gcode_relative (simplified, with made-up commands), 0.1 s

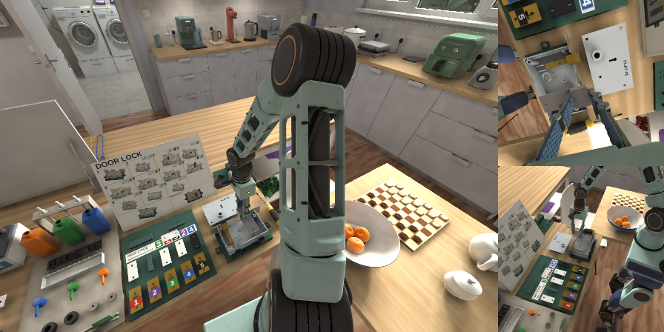R 432 -45 101, -1 0 -100, 99 12 0, 36. Base. Camera -3 104 771, 67 -27 -69, -37 -93 0

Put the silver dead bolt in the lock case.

G91 G1 X0.0 Y-0.1 Z-5.6 A0.0 B0.0 C0.0 S0.0
